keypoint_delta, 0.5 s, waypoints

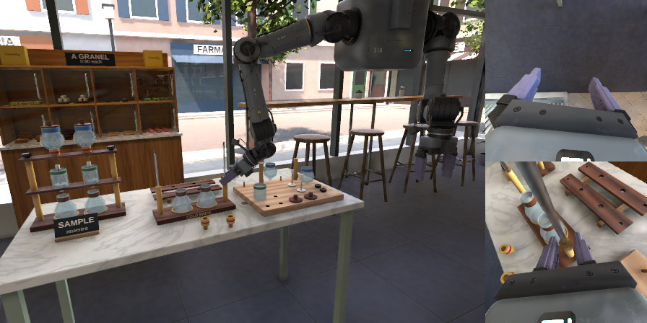R -78 350 1071, -77 64 6, 8 0 100, 32. L 601 278 865, 0 100 0, 98 0 21, 94. Base. Camera 1181, 0 25 97, 100 2 0

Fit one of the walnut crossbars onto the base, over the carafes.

R530464498500503461504503535 L500500500 B500500500
